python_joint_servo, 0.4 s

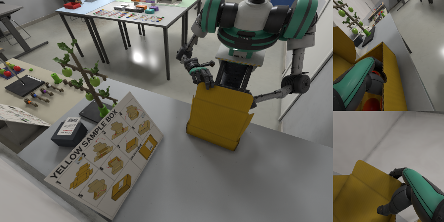R joints 10 29 -15 125 40 -17 -6, 529 -78 1042, 74 49 -46, 39 25 89, 82, tips 15 0 125, 24 101 124, 6 94 125, -10 40 66, -22 39 60. L joints 38 20 -43 91 64 -66 -42, 467 -29 799, 3 -12 -99, -17 98 -12, 5, tips 15 -37 124, 24 -57 125, 6 -56 125, -10 -40 66, -22 -39 60. Torso joints 253. Base. Camera 1045 14 1497, -57 -33 -75, -44 90 -6
right.servo_j([0.170, 0.503, -0.261, 2.182, 0.693, -0.296, -0.112])
right.gripper.move(0.082)
right.move_thumb(0.015, 0.000, 0.125)
right.move_index(0.024, 0.101, 0.124)
right.move_middle(0.006, 0.094, 0.125)
right.move_ring(-0.010, 0.040, 0.066)
right.move_little(-0.022, 0.039, 0.060)
left.servo_j([0.655, 0.351, -0.758, 1.586, 1.111, -1.156, -0.739])
left.gripper.move(0.005)
left.move_thumb(0.015, -0.037, 0.124)
left.move_index(0.024, -0.057, 0.125)
left.move_middle(0.006, -0.056, 0.125)
left.move_ring(-0.010, -0.040, 0.066)
left.move_little(-0.022, -0.039, 0.060)
torso.move(0.253)
base.move(0.000, 0.000, 0.000)

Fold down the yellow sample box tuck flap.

right.servo_j([-0.037, 0.555, -0.272, 2.240, 0.663, -0.151, -0.145])
right.gripper.move(0.066)
right.move_thumb(0.015, 0.001, 0.125)
right.move_index(0.024, 0.086, 0.127)
right.move_little(-0.021, 0.039, 0.059)
left.servo_j([0.641, 0.346, -0.762, 1.557, 1.114, -1.137, -0.766])
left.gripper.move(0.016)
left.move_thumb(0.014, -0.025, 0.126)
left.move_middle(0.006, -0.057, 0.125)
left.move_little(-0.021, -0.039, 0.060)
torso.move(0.252)
